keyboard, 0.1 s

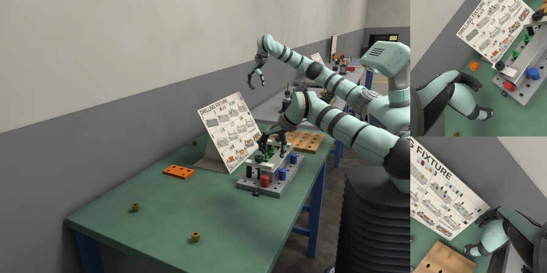R 251 284 1482, 27 94 -21, -73 34 59, 48, tips 13 9 104, 20 70 105, 6 70 105. L 208 396 903, 0 100 0, 76 0 -65, 49, tips 13 -9 104, 20 -70 105, 6 -70 105. Base. Camera 589, -1 34 94, 100 4 0

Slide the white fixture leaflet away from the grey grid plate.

B 1 -18 1.6
